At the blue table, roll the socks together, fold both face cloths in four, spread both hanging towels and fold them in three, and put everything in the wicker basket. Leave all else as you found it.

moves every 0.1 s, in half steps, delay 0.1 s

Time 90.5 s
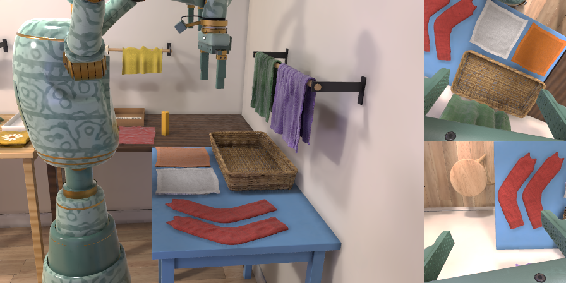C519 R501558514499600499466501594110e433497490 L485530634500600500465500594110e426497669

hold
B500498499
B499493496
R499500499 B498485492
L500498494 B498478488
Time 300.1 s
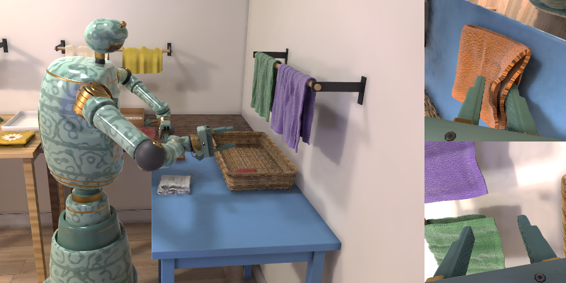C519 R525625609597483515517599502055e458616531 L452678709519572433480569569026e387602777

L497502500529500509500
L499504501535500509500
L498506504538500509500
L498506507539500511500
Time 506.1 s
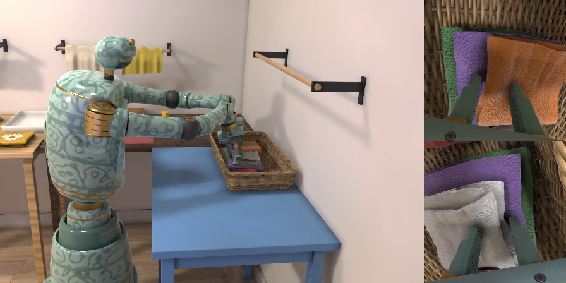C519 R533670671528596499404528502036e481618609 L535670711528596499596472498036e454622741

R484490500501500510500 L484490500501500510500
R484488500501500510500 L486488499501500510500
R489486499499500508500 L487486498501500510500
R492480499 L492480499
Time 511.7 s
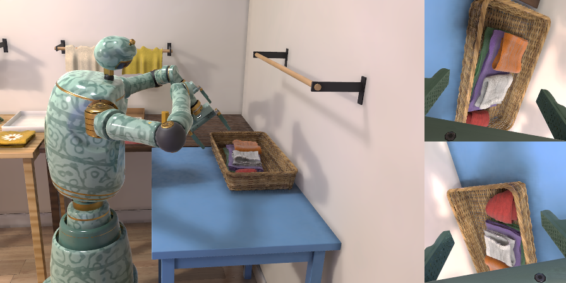C519 R509629612561579509422561488110e472602537 L491626707563577509576436512110e431602767

hold
hold
hold
hold
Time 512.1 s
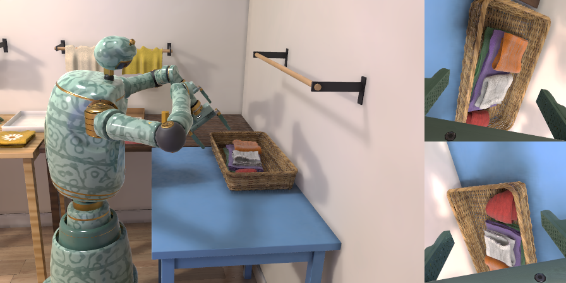C519 R509629612561579509422561488110e472602537 L491626707563577509576436512110e431602767

done
